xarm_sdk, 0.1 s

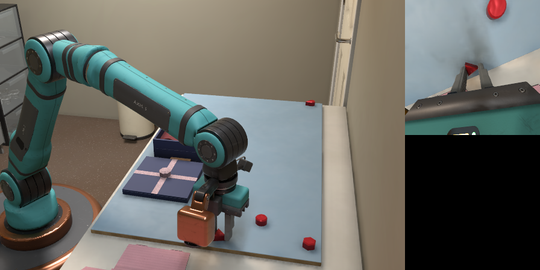R 869 -273 33, 0 1 -100, 99 -13 0, 26. Base. Camera 1129 -1039 695, -32 83 -46, 93 36 -1
arm.set_servo_cartesian([869.3, -272.9, 33.4, -179.9, -0.3, 82.8])
arm.set_gripper_position(198)
base.move(0.0, 0.0, 0.0)

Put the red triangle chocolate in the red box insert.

arm.set_servo_cartesian([868.7, -272.3, 38.6, -179.9, -0.2, 82.8])
arm.set_gripper_position(183)
base.move(0.1, -0.2, 0.0)
